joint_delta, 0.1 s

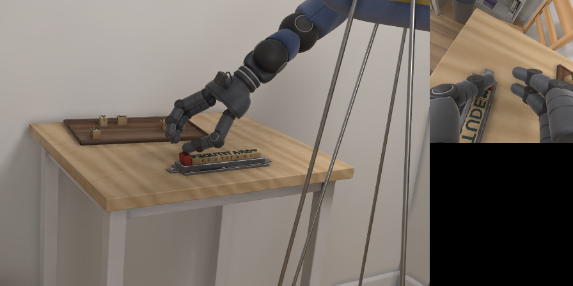R joints 48 64 -102 118 -3 -17 116, 552 -180 863, 40 59 -70, 91 -24 33, 27, tips 0 -23 174, 15 27 178, -15 28 178. Torso joints 934. Base. Camera -189 944 1273, 49 -82 -29, -84 -53 9

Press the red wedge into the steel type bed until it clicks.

R499503503505496494498516t500482506i500499500m500498500 T499
